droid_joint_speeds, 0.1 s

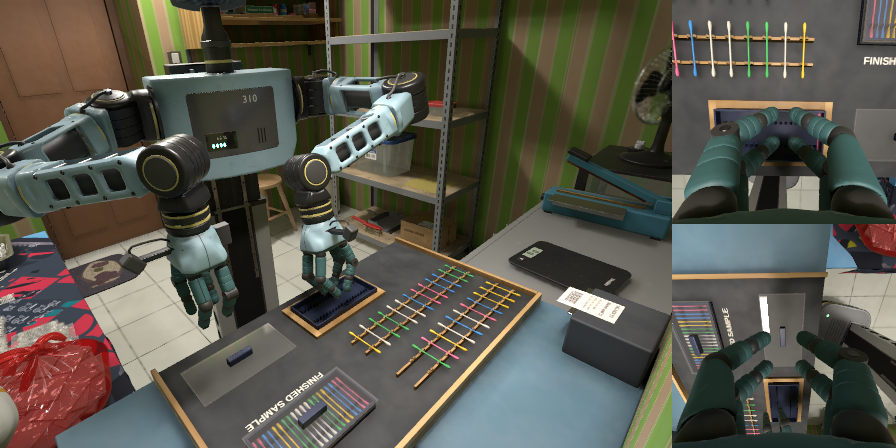R joints 74 45 -71 99 -100 99 40, 490 -192 145, 0 0 -100, -98 -21 0, 26, tips 19 -21 131, 19 21 131, -19 21 131, -19 -21 131. L joints 94 21 -108 103 -106 74 9, 467 40 79, 26 6 -96, 22 -98 0, 9, tips 19 12 131, 19 -13 131, -19 -13 131, -19 13 131. Torso joints 716. Base. Camera 986 -249 492, -78 45 -43, 51 86 -4

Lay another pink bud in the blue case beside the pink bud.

[0.00, 0.00, 0.00, 0.00, 0.00, 0.00, 0.00, 0.76, 0.000, 0.000, 0.000, 0.000, 0.000, 0.000, 0.000, 0.000, 0.000, 0.000, 0.000, 0.000, 0.09, 0.66, -0.22, 0.34, -0.44, -0.17, -0.16, 0.92, 0.000, 0.000, 0.000, 0.000, 0.000, 0.000, 0.000, 0.000, 0.000, 0.000, 0.000, 0.000, -0.001, 0.000, 0.000, 0.00]
